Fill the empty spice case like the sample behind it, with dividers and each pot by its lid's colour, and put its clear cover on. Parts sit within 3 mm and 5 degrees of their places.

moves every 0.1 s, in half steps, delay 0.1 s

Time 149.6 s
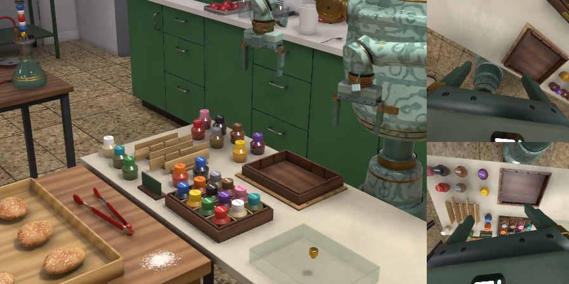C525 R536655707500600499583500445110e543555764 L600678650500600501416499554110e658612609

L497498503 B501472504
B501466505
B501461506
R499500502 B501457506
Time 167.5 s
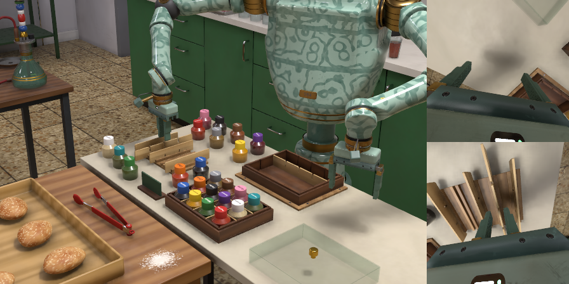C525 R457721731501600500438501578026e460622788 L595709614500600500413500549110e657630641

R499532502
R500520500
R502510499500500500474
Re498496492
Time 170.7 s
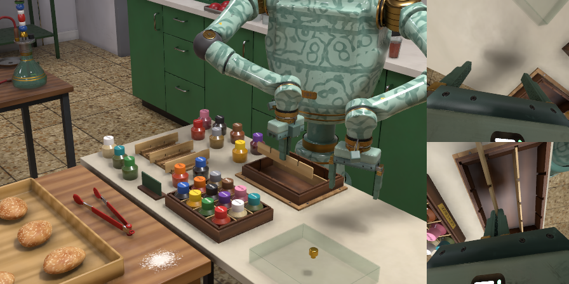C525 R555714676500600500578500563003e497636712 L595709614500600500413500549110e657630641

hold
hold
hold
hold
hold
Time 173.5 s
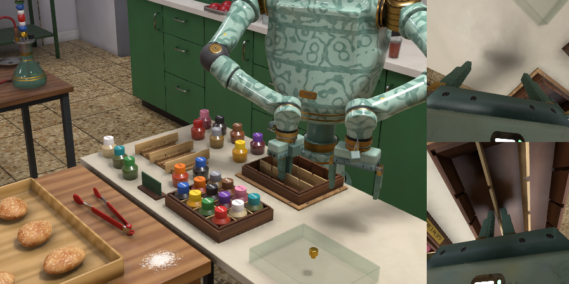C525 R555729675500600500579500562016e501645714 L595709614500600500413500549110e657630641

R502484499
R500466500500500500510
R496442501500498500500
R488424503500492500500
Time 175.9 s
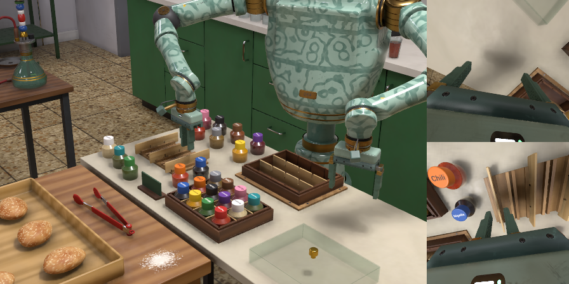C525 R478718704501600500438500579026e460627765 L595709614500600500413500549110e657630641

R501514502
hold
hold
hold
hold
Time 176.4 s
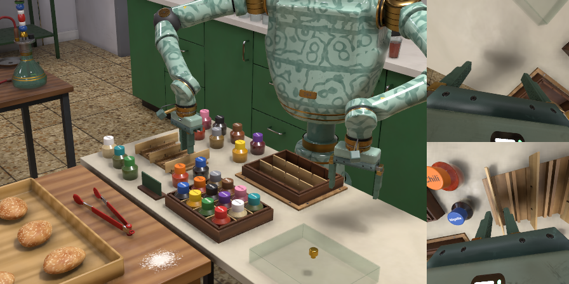C525 R478720704500600500438500579026e461629765 L595709614500600500413500549110e657630641

hold
hold
R502498499
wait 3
R500514500
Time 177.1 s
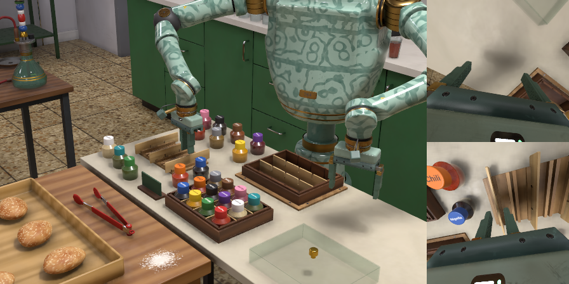C525 R478720704500600500438500579026e461629764 L595709614500600500413500549110e657630641

R499528498
R500532500
R500530500500498500500
R501522502
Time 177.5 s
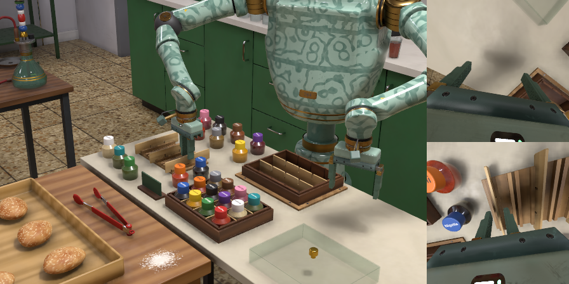C525 R478726704500600500438500578026e462631763 L595709614500600500413500549110e657630641

R501510502
hold
R500500500
R500500500500500500474
hold
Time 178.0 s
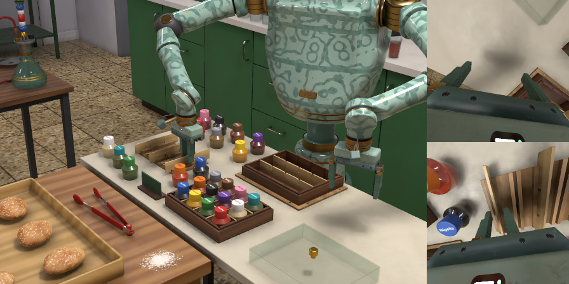C525 R478728704500600500437500578026e463633762 L595709614500600500413500549110e657630641

hold
hold
R501496502
R501480502
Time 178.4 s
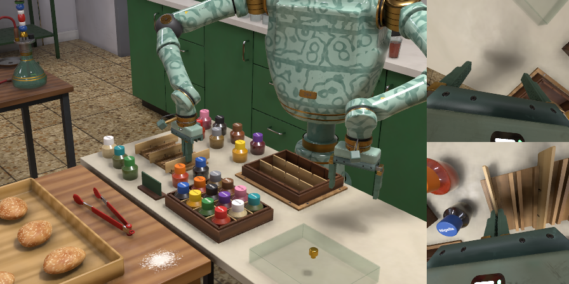C525 R478728704500600500437500578003e463633762 L595709614500600500413500549110e657630641

R502460499
R513434494
R528418490
R555426480
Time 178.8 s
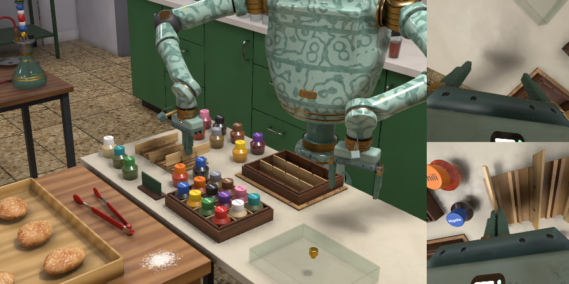C525 R480720703500600500437500578003e461629764 L595709614500600500413500549110e657630641

R581448469
R597472462
R603490461e523504421
R603498461e530508417
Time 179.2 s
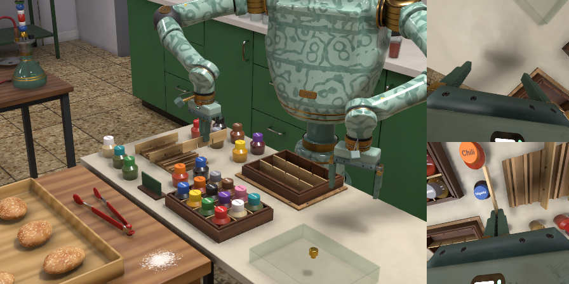C525 R496708697500600501437500578003e462626755 L595709614500600500413500549110e657630641

R603498461e539512416
R606500462e545514417
R604500462e552512419
R601500461
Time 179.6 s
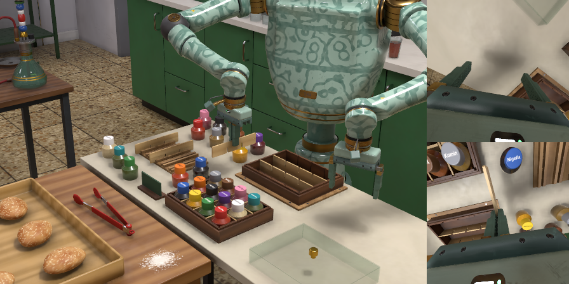C525 R519708688500600501438500578003e471628736 L595709614500600500413500549110e657630641

R601498461
R604498462
R605500460
R603504461
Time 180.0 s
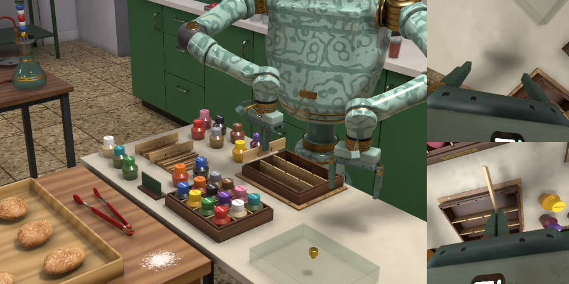C525 R542708679500600501437499578003e485631719 L595709614500600500413500549110e657630641

R601508461
R590520466
R575534473
R545538483
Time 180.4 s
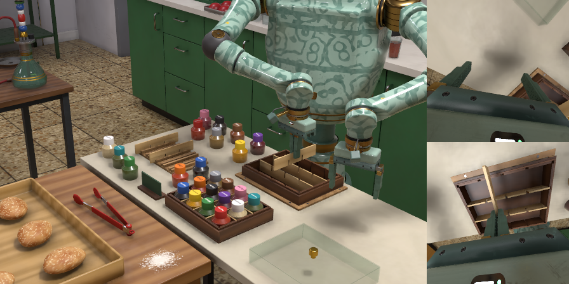C525 R564711671500600502438499578003e505635707 L595709614500600500413500549110e657630641

R519534493
R504520499
R498506501498500501500
hold
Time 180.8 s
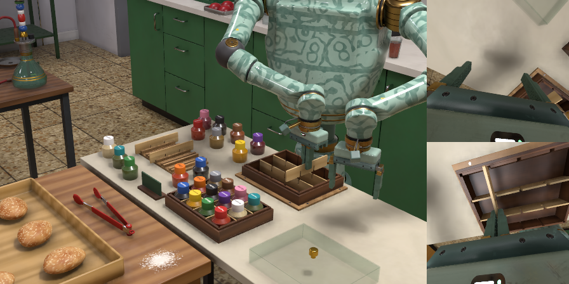C525 R570717668501600501438500578003e513640706 L595709614500600500413500549110e657630641

hold
R499502502
R499506502
R499512502500502500500
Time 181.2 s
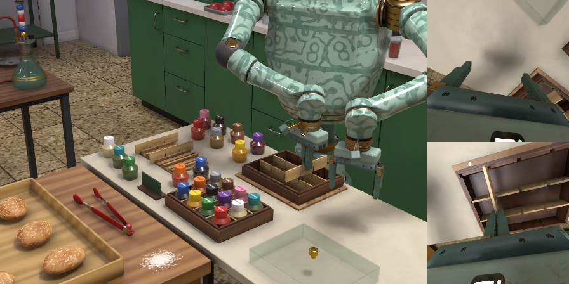C525 R570718668500600500438500578003e513640706 L595709614500600500413500549110e657630641

R501518502
R500524500
R500528500
R501532502
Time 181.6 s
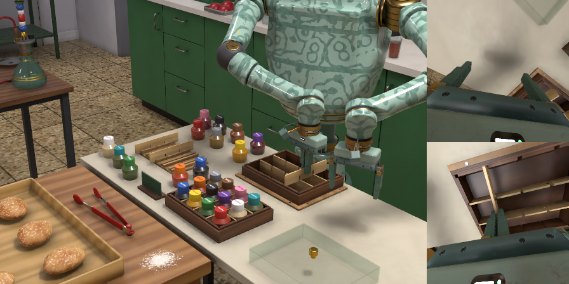C525 R570722668500600501438500579003e514642707 L595709614500600500413500549110e657630641

R502532501
R500522500
R500512500
hold
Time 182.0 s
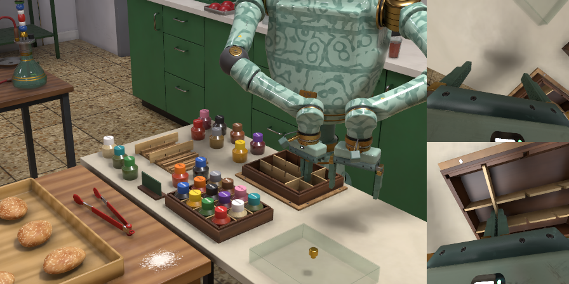C525 R570728668500600501438500579003e516646708 L595709614500600500413500549110e657630641

hold
hold
R501500502500500500513
hold
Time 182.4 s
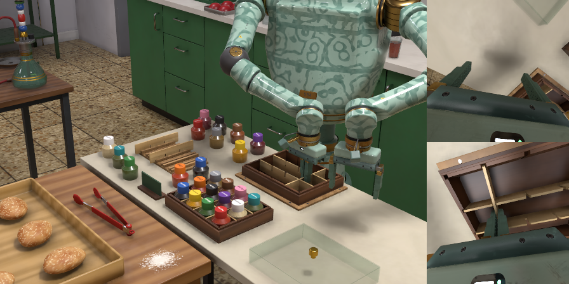C525 R570729668501600501438500579005e516647708 L595709614500600500413500549110e657630641

R500500500
hold
R500490500
R500476500
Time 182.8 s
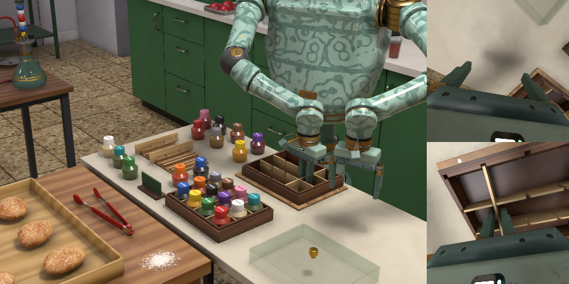C525 R570729668501600501438500579016e516647709 L595709614500600500413500549110e657630641

R497452503500500500510
R493424504
R477422513
R446442528
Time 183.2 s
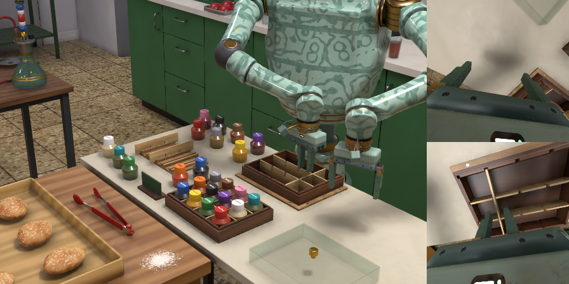C525 R569716669501600500438500578026e512641707 L595709614500600500413500549110e657630641

R420468539
R409488546
R406498549
R404500550
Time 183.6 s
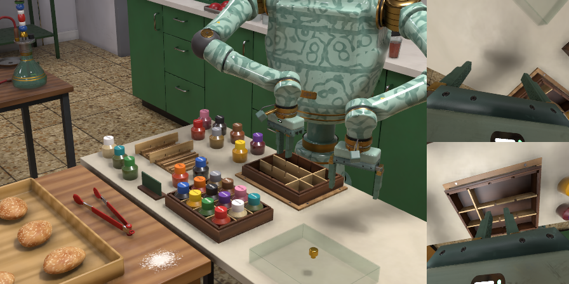C525 R551710678501600500438501578026e495634713 L595709614500600500413500549110e657630641

R402500551
R404500550
R404500550
R405500547
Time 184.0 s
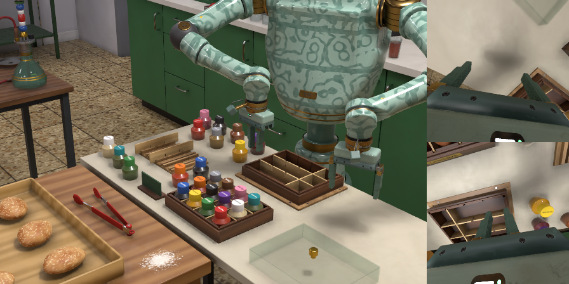C525 R530710689501600500438501578026e477632728 L595709614500600500413500549110e657630641

R405500547
R406500549
R404500550
R404500550
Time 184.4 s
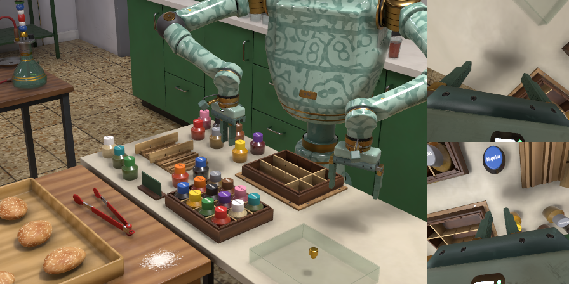C525 R509710699501600500438500578026e465629747 L595709614500600500413500549110e657630641

R405500547
R405500547500500500500
R403500548
R405504547
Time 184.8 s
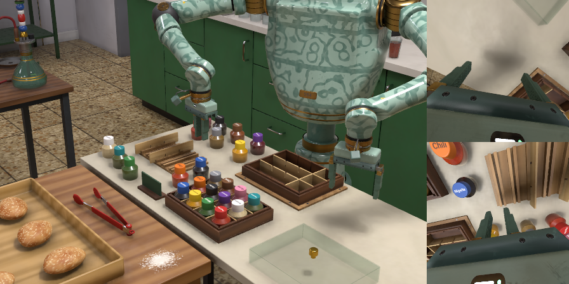C525 R487711710501600500438501578026e460625768 L595709614500600500413500549110e657630641

R409514546
R414528543
R435538533e501498518
R464540519e501502502
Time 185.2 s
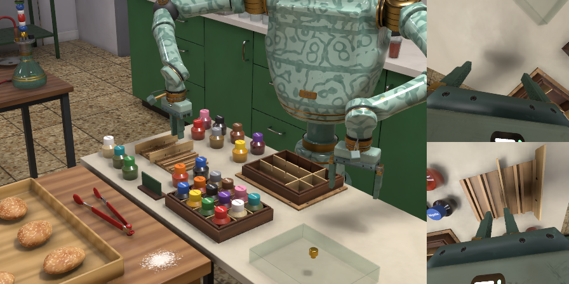C525 R468715720501600500438500578026e459623781 L595709614500600500413500549110e657630641

R488528508e501510498
R497512503
R500502500
hold
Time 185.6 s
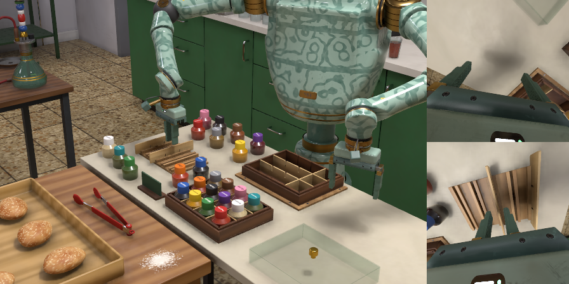C525 R464720722500600500438500578026e459624781 L595709614500600500413500549110e657630641

hold
R500512500
R499526498
R500532500
R500532500
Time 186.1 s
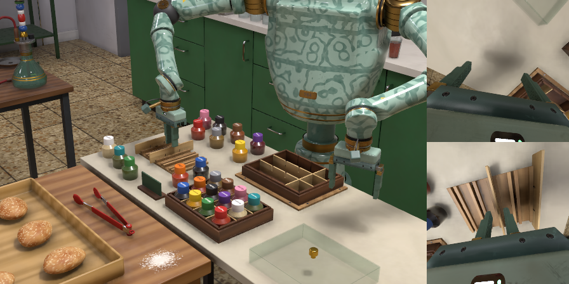C525 R464723722500600500438500578026e460625780 L595709614500600500413500549110e657630641

R500522500
R501510502
hold
hold
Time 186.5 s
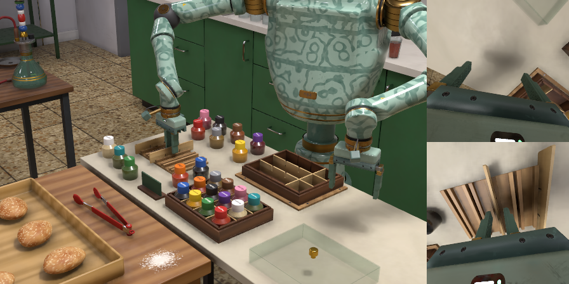C525 R464728722500600500438500578026e460628778 L595709614500600500413500549110e657630641

R500500500500500500474
hold
hold
hold
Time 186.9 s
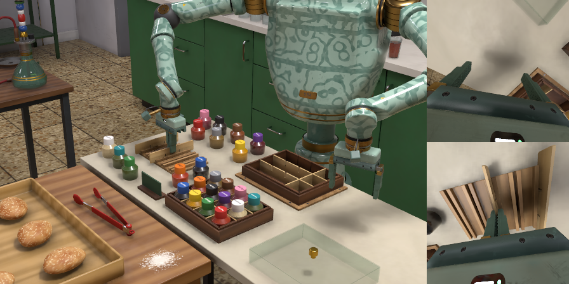C525 R464729722500600500438500578003e460628778 L595709614500600500413500549110e657630641

R500496500
R500482500
R502462499
R512438497
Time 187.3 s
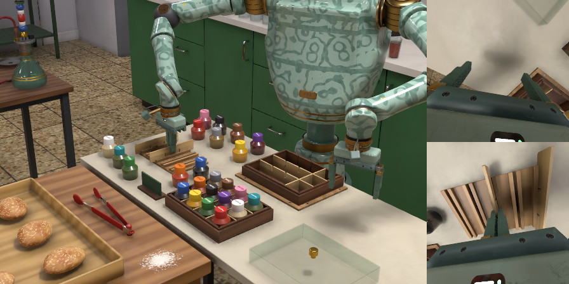C525 R464727721500600500438500578003e460627778 L595709614500600500413500549110e657630641

R524420491
R548426480
R572444469
R587470463e498498449
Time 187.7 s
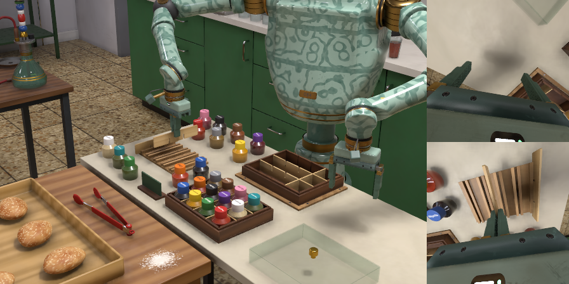C525 R470712719500600500438500578003e459622782 L595709614500600500413500549110e657630641

R594488459
R595498461
R597500460
R597500460
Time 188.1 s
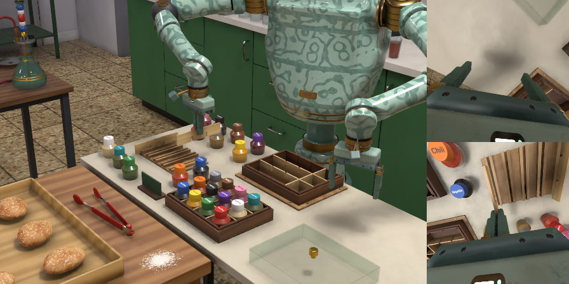C525 R490708710500600500438500578003e459623768 L595709614500600500413500549110e657630641

R597498460
R597498460
R595500461
R597500460
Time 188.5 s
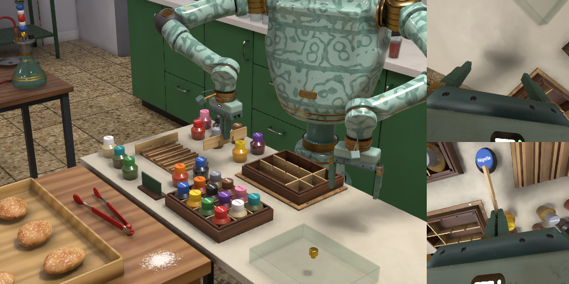C525 R512708701500600500438500578003e464627749 L595709614500600500413500549110e657630641

R595498461
R597498460
R594500459
R596502458
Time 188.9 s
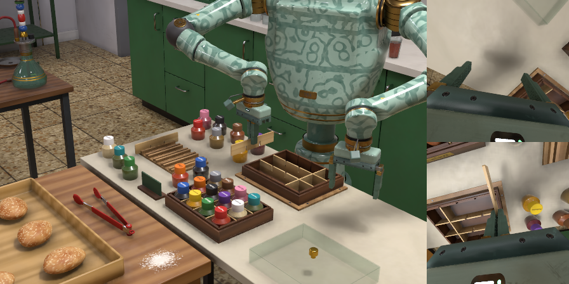C525 R533708692500600501438500578003e476631730 L595709614500600500413500549110e657630641

R595506461
R589520462
R578534468
R550538480
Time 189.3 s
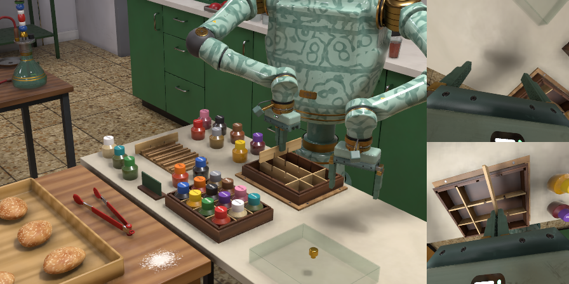C525 R554710683500600501438499578003e492635715 L595709614500600500413500549110e657630641

R521536492
R504522499
hold
hold
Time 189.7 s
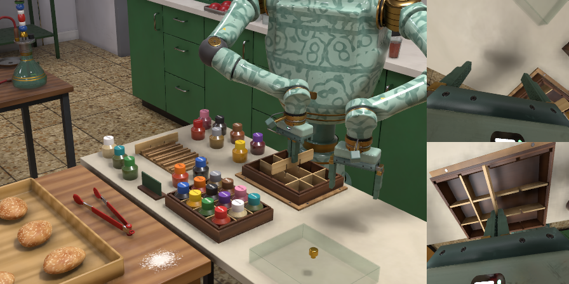C525 R561718680501600501438500579003e500640712 L595709614500600500413500549110e657630641

hold
R499502502
R499506502
R499512502
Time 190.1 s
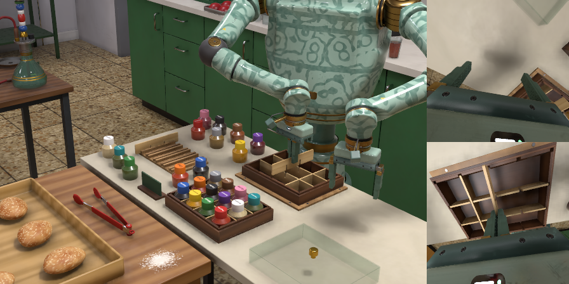C525 R561718680501600500438500578003e500640712 L595709614500600500413500549110e657630641

R501518502
R500524500
R500528500
R501532502
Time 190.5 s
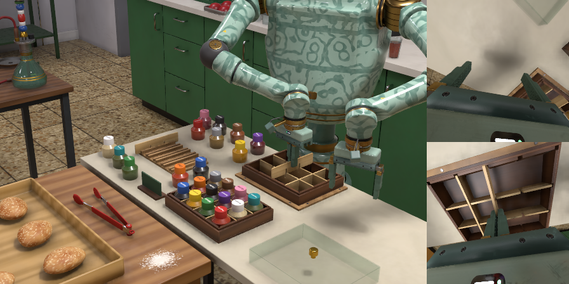C525 R561722680501600501438500578003e501643713 L595709614500600500413500549110e657630641

R500532500
R500522500
R500512500
hold
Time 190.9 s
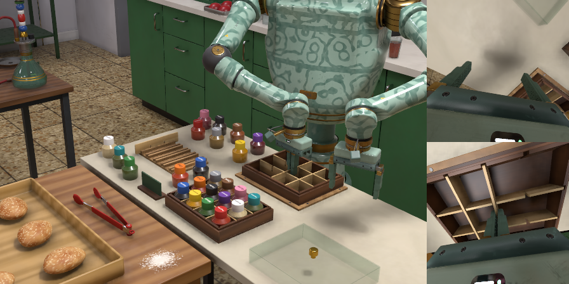C525 R561728680501600501438500578003e503647714 L595709614500600500413500549110e657630641

hold
hold
R501500502500500500513
hold
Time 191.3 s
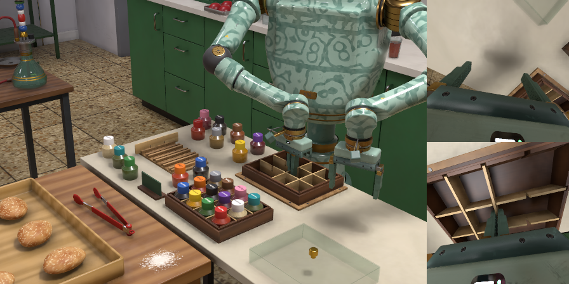C525 R561729680501600500438500578005e503647714 L595709614500600500413500549110e657630641

hold
hold
R500490500
R498474501
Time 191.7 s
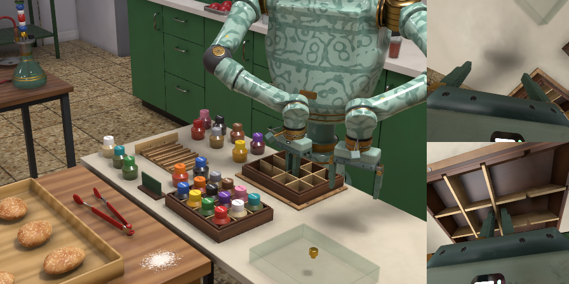C525 R561729680501600500438500578016e503647714 L595709614500600500413500549110e657630641

R496450501500500500510
R494424502
R477424513
R446444530
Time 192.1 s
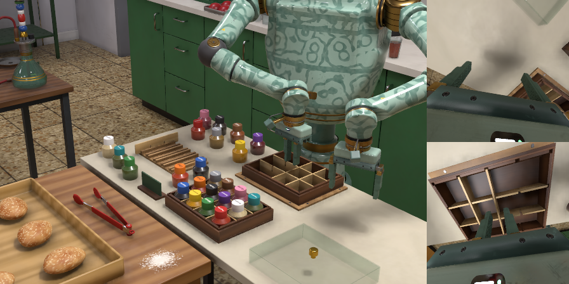C525 R560716680501600500438501578026e499641713 L595709614500600500413500549110e657630641

R425468542
R412488548
R406498551
R406500551
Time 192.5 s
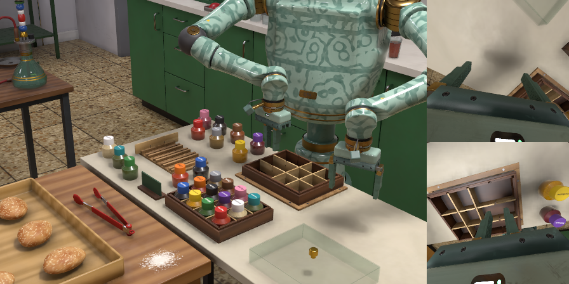C525 R543710690501600500438501578026e484634721 L595709614500600500413500549110e657630641

R408500551
R406500551
R408500551
R408500551
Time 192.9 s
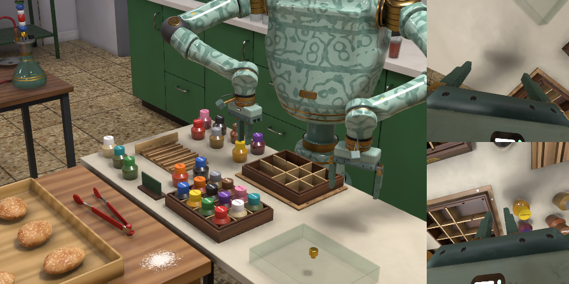C525 R522710701501600500438501578026e469630740 L595709614500600500413500549110e657630641

R406500551
R408500551
R408500551
R410500548
